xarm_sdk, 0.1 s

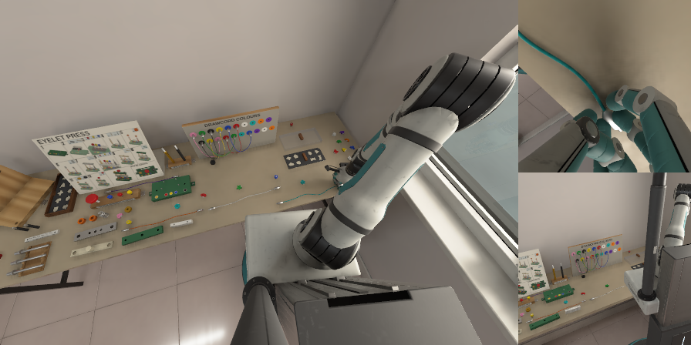R 346 -263 23, 0 -2 -100, 18 -98 2, 24, tips 0 28 100, 16 -5 146, 10 12 147, -11 11 146, -15 -5 146. Base. Camera 7 179 837, 48 -4 -88, -8 -100 0
arm.set_servo_cartesian([346.3, -262.6, 23.4, 179.1, 0.1, 10.4])
arm.set_gripper_position(127)
arm.move_thumb(0.0, 27.9, 100.4)
arm.move_index(15.7, -5.1, 146.4)
arm.move_middle(10.3, 11.7, 146.6)
arm.move_ring(-11.1, 11.3, 146.3)
arm.move_little(-15.3, -4.8, 146.4)
base.move(0.0, 0.0, 0.0)

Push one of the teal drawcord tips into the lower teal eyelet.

arm.set_servo_cartesian([347.6, -260.3, 58.5, 178.6, 0.3, 9.4])
arm.set_gripper_position(47)
arm.move_thumb(0.0, 27.9, 100.8)
arm.move_index(15.8, -4.9, 146.2)
arm.move_middle(-1.9, 10.8, 142.0)
arm.move_ring(0.9, 10.3, 141.9)
arm.move_little(-16.1, -4.7, 146.2)
base.move(0.0, -0.1, 0.0)
